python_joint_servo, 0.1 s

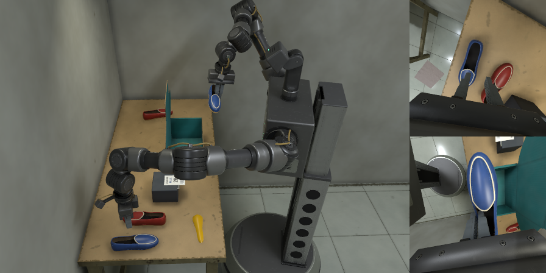R joints 146 17 -94 123 -67 44 -82, 351 -82 347, 11 2 -99, 95 29 11, 4. L joints 116 40 -135 68 -72 28 138, 592 487 117, -1 0 -100, 40 -92 0, 32. Torso joints 649. Base. Camera 171 1274 1158, 14 -78 -61, -98 -18 1
right.servo_j([2.553, 0.300, -1.649, 2.152, -1.170, 0.776, -1.438])
right.gripper.move(0.004)
left.servo_j([2.017, 0.704, -2.354, 1.184, -1.253, 0.494, 2.402])
left.gripper.move(0.032)
torso.move(0.649)
base.move(0.000, 0.000, 0.000)

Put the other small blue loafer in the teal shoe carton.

right.servo_j([2.443, 0.278, -1.767, 2.110, -1.157, 0.619, -1.530])
right.gripper.move(0.000)
left.servo_j([1.986, 0.698, -2.365, 1.135, -1.225, 0.500, 2.367])
